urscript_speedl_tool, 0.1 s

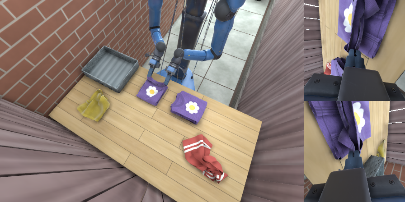R -47 908 629, -40 61 -69, -31 -79 -53, 2. L 78 908 560, -40 61 -68, 31 79 53, 4. Base. Camera 977, -3 91 41, 100 3 0

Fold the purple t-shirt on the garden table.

speedl(in_tool([0.011, -0.082, 0.024, -0.22, -0.07, -0.05]), a=5) # right
rq_move(255) # right
speedl(in_tool([-0.006, 0.082, 0.015, 0.22, -0.01, 0.01]), a=5) # left
rq_move(239) # left
set_base([0.000, 0.000, 0.00])
